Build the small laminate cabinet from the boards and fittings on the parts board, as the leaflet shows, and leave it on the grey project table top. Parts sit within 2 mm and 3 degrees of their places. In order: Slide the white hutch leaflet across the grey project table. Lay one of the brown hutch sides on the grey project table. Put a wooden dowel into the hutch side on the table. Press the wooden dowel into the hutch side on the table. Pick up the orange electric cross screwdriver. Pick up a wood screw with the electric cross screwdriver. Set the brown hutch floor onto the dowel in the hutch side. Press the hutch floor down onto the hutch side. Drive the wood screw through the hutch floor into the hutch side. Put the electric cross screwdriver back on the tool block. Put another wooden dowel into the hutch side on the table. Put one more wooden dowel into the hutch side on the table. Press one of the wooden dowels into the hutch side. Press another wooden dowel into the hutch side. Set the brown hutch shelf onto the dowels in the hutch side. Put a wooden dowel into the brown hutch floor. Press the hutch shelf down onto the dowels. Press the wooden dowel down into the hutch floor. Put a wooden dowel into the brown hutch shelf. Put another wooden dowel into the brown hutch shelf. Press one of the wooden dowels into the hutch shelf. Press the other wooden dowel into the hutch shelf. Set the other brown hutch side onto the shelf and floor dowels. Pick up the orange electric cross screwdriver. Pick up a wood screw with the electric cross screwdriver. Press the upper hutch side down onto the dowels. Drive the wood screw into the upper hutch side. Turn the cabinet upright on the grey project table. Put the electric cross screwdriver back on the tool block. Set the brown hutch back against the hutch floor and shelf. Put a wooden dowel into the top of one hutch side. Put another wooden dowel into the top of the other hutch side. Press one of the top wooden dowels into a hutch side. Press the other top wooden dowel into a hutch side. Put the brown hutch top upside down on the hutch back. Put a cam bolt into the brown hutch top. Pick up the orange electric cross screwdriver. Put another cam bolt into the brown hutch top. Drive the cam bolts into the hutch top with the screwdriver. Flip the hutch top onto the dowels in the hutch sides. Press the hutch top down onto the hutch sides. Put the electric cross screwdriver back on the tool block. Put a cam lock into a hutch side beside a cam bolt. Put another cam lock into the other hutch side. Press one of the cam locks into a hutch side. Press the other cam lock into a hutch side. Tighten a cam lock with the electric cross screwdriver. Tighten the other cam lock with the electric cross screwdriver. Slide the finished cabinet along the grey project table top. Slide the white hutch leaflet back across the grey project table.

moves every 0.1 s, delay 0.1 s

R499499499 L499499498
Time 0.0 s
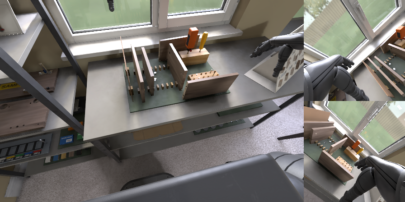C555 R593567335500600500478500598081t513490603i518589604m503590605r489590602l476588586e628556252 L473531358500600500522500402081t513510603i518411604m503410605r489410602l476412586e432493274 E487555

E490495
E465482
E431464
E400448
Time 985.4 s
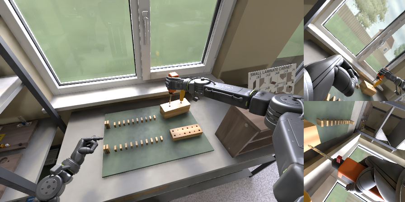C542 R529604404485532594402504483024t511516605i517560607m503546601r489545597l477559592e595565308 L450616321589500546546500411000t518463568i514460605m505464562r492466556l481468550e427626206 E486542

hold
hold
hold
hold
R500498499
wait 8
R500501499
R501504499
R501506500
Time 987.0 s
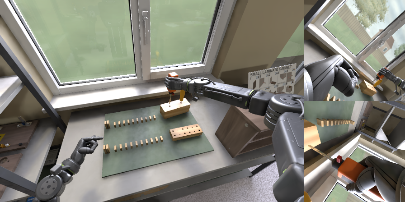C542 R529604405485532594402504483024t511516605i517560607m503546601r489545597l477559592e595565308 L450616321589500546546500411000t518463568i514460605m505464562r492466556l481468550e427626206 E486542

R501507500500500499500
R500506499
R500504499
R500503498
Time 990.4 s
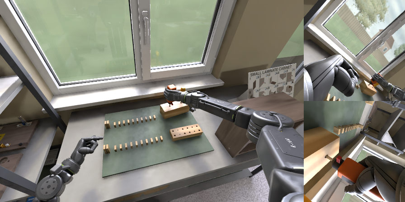C542 R529624405485532594402505483032t512512605i517564608m502549602r489548598l476562592e589580307 L450616322589500546546500411000t518463568i514460605m505464562r492466556l481468550e427626207 E486542

Rt500492499i500510497m500519503r499519503l502512499
Rt500487499i500511498m501524503r501521503l501515497
Rt501486499i500512499m501521501r501522502l501515495
Rt501486499i500513500m501518500r501518501l500512494
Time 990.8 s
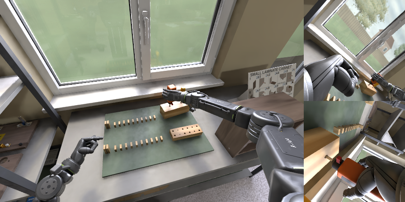C542 R529624405485532594402505483059t512502604i517575605m503571605r489569602l476578591e589580307 L450616322589500546546500411000t518463568i514460605m505464562r492466556l481468550e427626207 E486542

Rt501490499i500513499m500515500r500514500l500508496
Rr500509500
Rr500507500
hold
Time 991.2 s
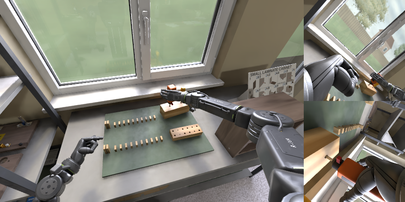C542 R529624405485532594402505483081t513490603i517590604m503589605r489587602l476588586e589580307 L450616322589500546546500411000t518463568i514460605m505464562r492466556l481468550e427626207 E486542

hold
Ri500499500
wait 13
R505498488 L500494500503501507500
R509497477 L500488502505502514500
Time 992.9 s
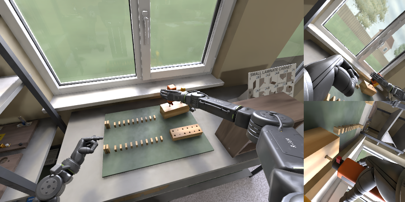C542 R529624405485532594402505483081t513489603i517589604m503589605r489590602l476588586e589580307 L450616322589500546546500411000t518463568i514460605m505464562r492466556l481468550e427626207 E486542

R513496468 L500482503507502520500
R513495465 L500481504508502522500
R513496464 L500481504508502522500
R513496465 L500481504508502522500
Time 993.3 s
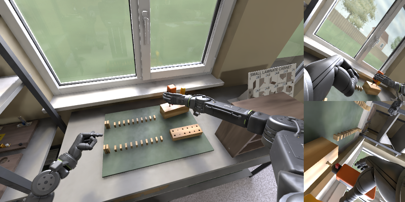C542 R533623395486532594402505483081t513489603i517589604m503589605r489590602l476588586e598579302 L450612323588516544542517411000t518463568i514460605m505464562r492466556l481468550e422625209 E486542

R513496465 L500481504508502522500
R513495466500500501500 L500481504508502522500
R512494470498500504500 L500481503508503522500
R510493475495501507500 L501481503508503522500
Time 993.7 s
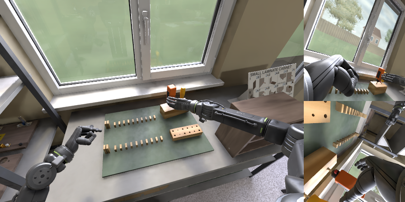C542 R537622384485532594401504483081t513489603i517589604m503589605r489590602l476588586e607579293 L450606325583534544533535412000t518463568i514460605m505464562r492466556l481468550e416623213 E486542

R508491481490503510500 L501481503508503522500
R507489485487504513500 L501482504508502522500
R505488488485505515500 L500482504509502522500
R505487490484505517500 L501482503508502522500
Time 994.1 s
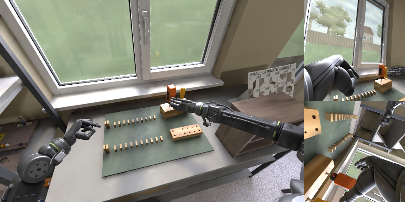C542 R540620378484541590401491487081t513489603i517589604m503589605r489590602l476588586e612577287 L450601326574550546519549415000t518463568i514460605m505464562r492466556l481468550e411621218 E486542

R505486490484505517500 L501482503508503522500
R504486490484505517500 L501481503508503522500
R504486490484505517500 L501482503508503522500
R503486490484505517500 L501482503508502522500
